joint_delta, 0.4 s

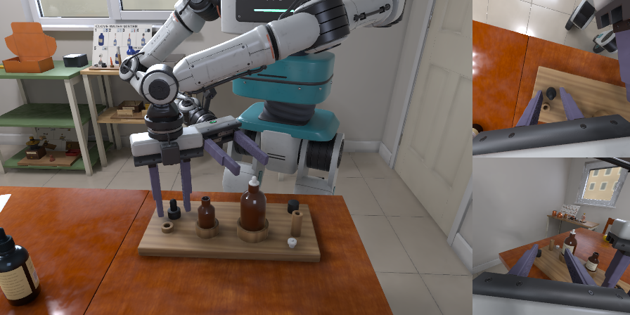R joints 22 47 -71 120 -34 -9 -109, 382 38 109, 48 86 -19, 87 -49 0, 68. L joints 86 -13 -113 47 -77 71 102, 513 -78 44, 0 0 -100, -70 72 0, 45. Torso joints 358. Base. Camera 974 274 446, -81 -37 -45, -41 91 0

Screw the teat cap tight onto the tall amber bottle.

R500500501500500501500500 L488495496487496492495460 B500500500
